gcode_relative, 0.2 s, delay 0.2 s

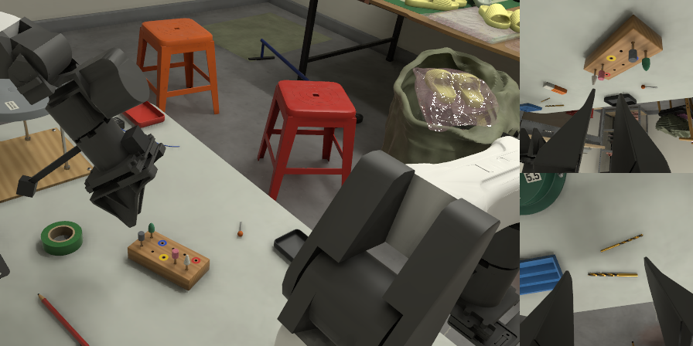R 398 -296 114, -6 1 -100, -1 100 1, 75. L 248 111 109, 43 -38 -82, 69 73 2, 24. Camera -17 -415 598, 57 59 -57, 76 -64 11

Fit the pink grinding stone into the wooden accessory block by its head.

T2 G91 G1 X-3.3 Y3.2 Z2.8 A0.5 B0.4 C-0.1 S23.7
